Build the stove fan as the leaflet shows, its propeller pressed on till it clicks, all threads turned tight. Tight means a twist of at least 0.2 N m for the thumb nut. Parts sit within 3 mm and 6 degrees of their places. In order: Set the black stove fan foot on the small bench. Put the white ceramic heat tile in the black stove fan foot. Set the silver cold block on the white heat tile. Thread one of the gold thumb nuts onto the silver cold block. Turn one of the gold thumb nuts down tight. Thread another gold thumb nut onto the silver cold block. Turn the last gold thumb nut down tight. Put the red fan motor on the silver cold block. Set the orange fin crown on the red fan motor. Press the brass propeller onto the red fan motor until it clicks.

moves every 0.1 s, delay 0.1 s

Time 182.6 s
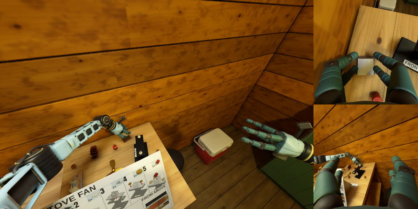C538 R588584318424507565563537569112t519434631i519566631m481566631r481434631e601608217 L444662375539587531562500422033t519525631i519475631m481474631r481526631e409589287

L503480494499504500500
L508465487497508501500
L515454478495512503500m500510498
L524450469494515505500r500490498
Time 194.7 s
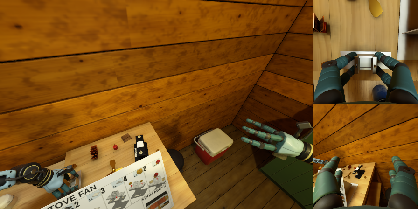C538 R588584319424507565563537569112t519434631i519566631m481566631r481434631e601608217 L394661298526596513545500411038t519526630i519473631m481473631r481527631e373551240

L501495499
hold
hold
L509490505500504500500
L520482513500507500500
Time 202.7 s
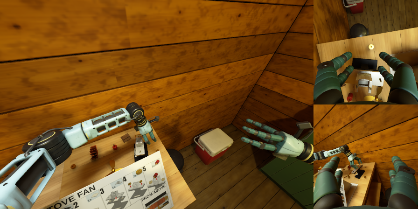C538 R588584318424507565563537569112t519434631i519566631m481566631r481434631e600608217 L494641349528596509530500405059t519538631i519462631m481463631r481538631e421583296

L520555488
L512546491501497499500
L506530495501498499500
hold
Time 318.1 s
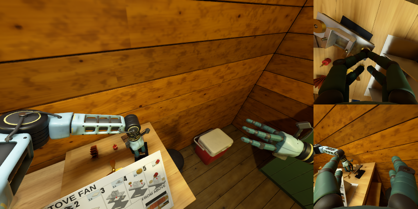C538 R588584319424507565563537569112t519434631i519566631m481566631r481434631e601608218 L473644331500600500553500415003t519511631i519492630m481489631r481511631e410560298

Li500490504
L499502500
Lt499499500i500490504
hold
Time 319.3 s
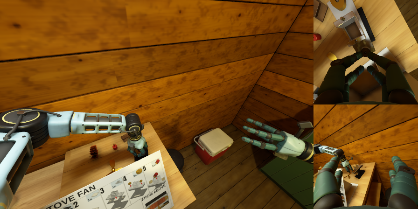C538 R588583318424507565563537569112t519434631i519566631m481566631r481434631e601607217 L476641328500600500600500490008t518511631i519487632m481489631r481511631e411559299

L509500501500434500500
L509500503500434500500
L507500503500446500500e508503503
L504500502500466500500e505499502
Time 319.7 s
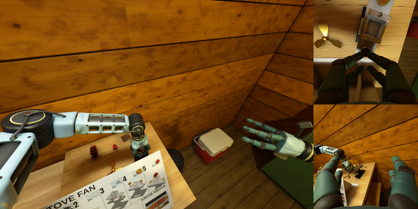C538 R588584318424507565563537569112t519434631i519566631m481566631r481434631e601608217 L479642329500600500577500564006t518511631i519489631m481489631r481511631e413561299

hold
hold
hold
hold
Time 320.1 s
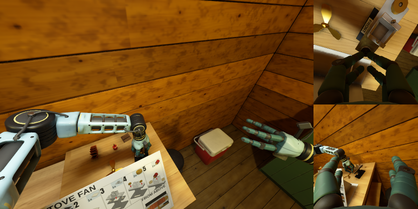C538 R588584318424507565563537569112t519434631i519566631m481566631r481434631e601608217 L480642329500600500572500570006t518511631i519489631m481489631r481511631e414561300

L498502499
L498505499500501500500
L498508499
L499508499
L499508499t500501500
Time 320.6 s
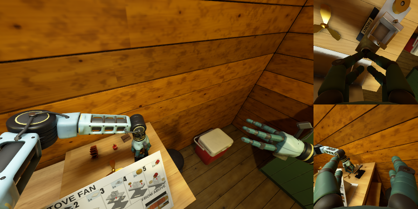C538 R588584318424507565563537569112t519434631i519566631m481566631r481434631e600608217 L479644330500600500572500569005t518510631i519488631m481489631r481511631e414561300

L498510499500502500500
L497511498499511500500
L495512497499522500500
L493512496499535500500t500503502
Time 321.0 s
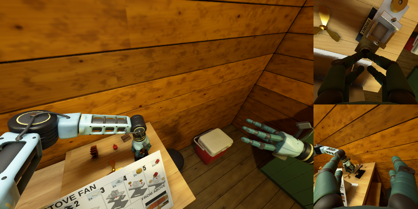C538 R588584319424507565563537569112t519434631i519566631m481566631r481434631e600608218 L479644330500600501579500562006t519509630i519488631m481489631r481511631e414562301

L491512496498544500500i500502500
L490512496498548500500t500501501i500505498m500505498r500495498
L490512498498546500500t500497499i500511496m500511495r500489495
L491512499498537500500t499493497i500517492m500516492r500484492
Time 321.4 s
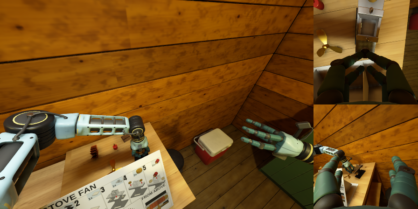C538 R588584319424507565563536569112t519434631i519566631m481566631r481434631e600608219 L477645330500600502599500516006t519509629i519487631m481493630r481507630e412561300

L493511499498526500500t499491496i500520491m500516492r500484492
L496511501497515500500t499489496i500523489m500519490r500481490
Lt500491496i500523488m500520488r500480488
L501509501t500493497i500521490m500519489r500481489
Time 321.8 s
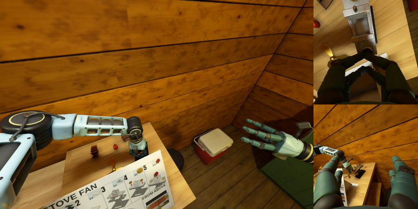C538 R588584319424507565563536569112t519434631i519566631m481566631r481434631e601608219 L476645329500600501600500494000t519504627i519491628m481495629r481505629e412561300

Lt500495498i500519492m500517491r500483491
Li500518492m500516491r500484491
Lt500496499i500517493m500515492r500485492
L501508501t500497499i500516494m500514493r500486493
L500506500499499499500m500513493
L500503500499498499500i500515494r500487493
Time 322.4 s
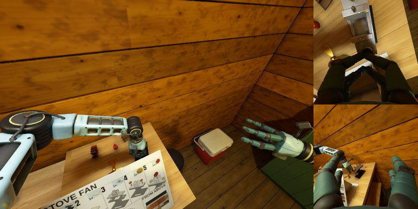C538 R588584319424507565563536569112t519434631i519566631m481566631r481434631e601608219 L476645329499600501600501494000t519504627i519491628m481495629r481505629e412561300

L500501500t500498500i500514495m500512494
L501500500i500513495m500511494r500488494
Lt500498500i500512496m500510495r500489495
L500500499499500500500t500499500i500509496m500508496r500491496
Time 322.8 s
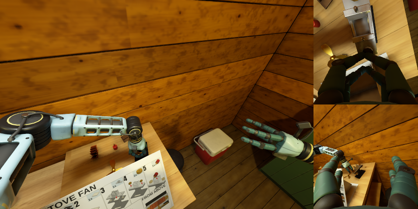C538 R588584319424507565563537569112t519434631i519566631m481566631r481434631e601608218 L475645328500600501600500496000t519505628i519492629m481494629r481506629e411561299

L500501499t500501500i500507497m500506497r500494497
Lt500503501i500504498m500503498r500496498
Lt500504502i500502499m500502499r500498499
Li500501499m500501499r500499499
Lt500505502i500499500m500499500r500501500
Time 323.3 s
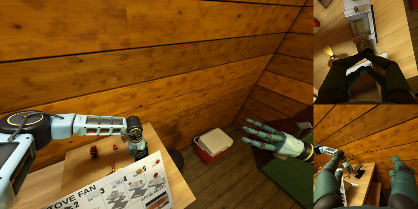C538 R588584318424507565563537569112t519434631i519566631m481566631r481434631e601608217 L476645328500600500600500496000t519506628i519491629m481493629r481507629e411561299

Lt500509503i500495501m500494501r500506501
Lt500511503i500492502m500491502r500509502
Lt500511503r500509501
Lt500512504r500506501
Lt500512504
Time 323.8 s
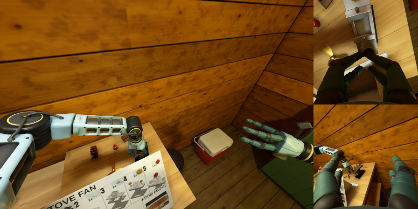C538 R588584319424507565563537569112t519434631i519566631m481566631r481434631e601608217 L475644328500600500600500496009t518510628i519485631m481485631r481515631e411560299

Lt500513504
Lt500514504
Lt500514504
Lt500514504
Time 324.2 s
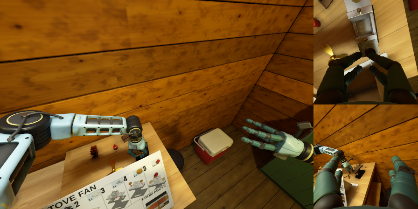C538 R588584319424507565563537569112t519434631i519566631m481566631r481434631e601608217 L475644328500600500600500496014t518513630i519484631m481484631r481516631e411560299

Lt500514504
hold
Lt501514504
hold
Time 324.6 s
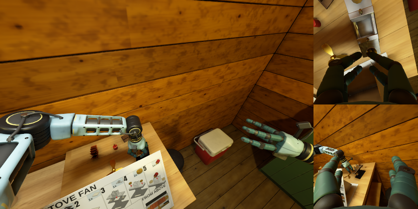C538 R588584319424507565563537569112t519434631i519566631m481566631r481434631e601608218 L475644328500600501600500496016t518516631i519484631m481484631r481516631e411560299

L501502499
L501500499
L502497500
L502495500
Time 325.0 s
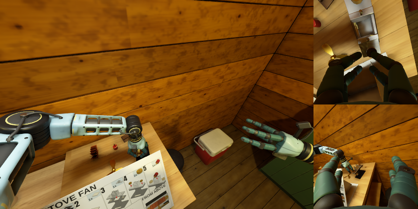C538 R588584319424507565563537569112t519434631i519566631m481566631r481434631e601608217 L475643328500600500600500496023t519522633i519484631m481484631r481516631e411560298

L503495500499494500500t500506501
L504496499500482500500t500494498
L505498499500470500500t499490498e506498503
L505499500500463500500t499490498
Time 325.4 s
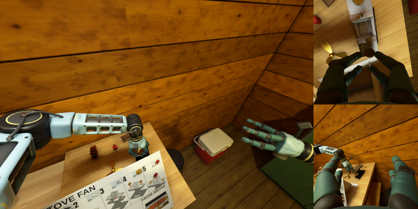C538 R588584318424507565563537569112t519434631i519566631m481566631r481434631e601608217 L477642328500600500599500512023t519523633i519484631m481484631r481516631e411560299

L504499500500468500500
L502500500500480500500t500497499
hold
hold
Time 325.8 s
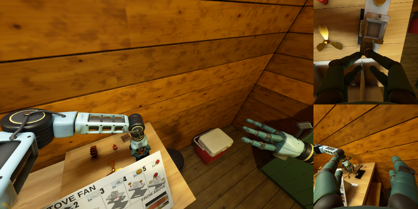C538 R588584318424507565563537569112t519434631i519566631m481566631r481434631e600608217 L478642328500600500592500540017t518517631i519484631m481484631r481516631e413560299

hold
hold
Lt500495500i500505500m500505500r500495500
hold
Lt500495500i500505500m500505500r500495500
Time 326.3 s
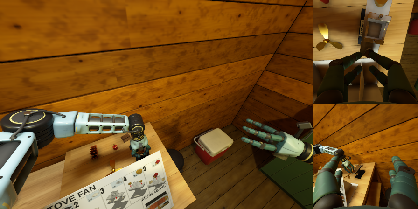C538 R588584318424507565563537569112t519434631i519566631m481566631r481434631e601608217 L478642328500600500592500540010t518513631i519487631m481487631r481514631e413560299

Lt500493497i500512495m500512495r500488495
Lt500499499i500502499m500502499r500498499
Lt500500501i500499500m500499500r500501500
Li500496502m500496502r500503502
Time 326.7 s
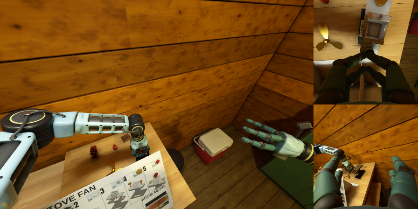C538 R588584318424507565563537569112t519434631i519566631m481566631r481434631e601608217 L478642328500600500592500540002t518510630i519492630m481492630r481509630e413560299

Lt500501501
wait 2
L505502499500495500500
L510505500500492500500
L510508500500492500500
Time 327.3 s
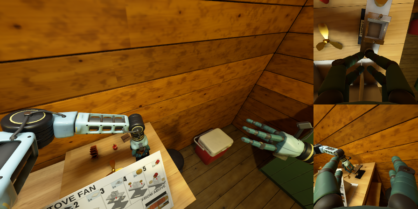C538 R588584318424507565563537569112t519434631i519566631m481566631r481434631e601608217 L479643328500600500591500542005t518511631i519489631m481489631r481510631e414560300

L506509499
L501509499
L499512498
L498513498500502500500i500502500
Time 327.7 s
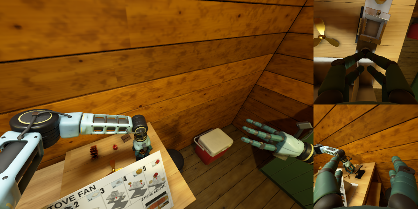C538 R588584319424507565563537569112t519434631i519566631m481566631r481434631e600608218 L481644329500600500588500547005t519508630i519488631m481489631r481510631e416561301

L498514498499506500500t500503502i500503500
L496514498498516500500t500504502
L494514497498525499500
L493513497498532499500t499505503i500504500
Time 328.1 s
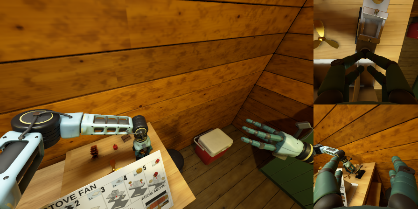C538 R588584319424507565563536569112t519434631i519566631m481566631r481434631e601608219 L481645330499600502592500539005t519508629i519487631m481489631r481510631e415561302

L492513498498533500500t499504502i500503499m500502499r500498499
L493513499497527500500t499499500i500509497m500508497r500491497
L495513499497519500500t499494498i500515494m500514494r500486494
Lt499490496i500521490m500519490r500481490
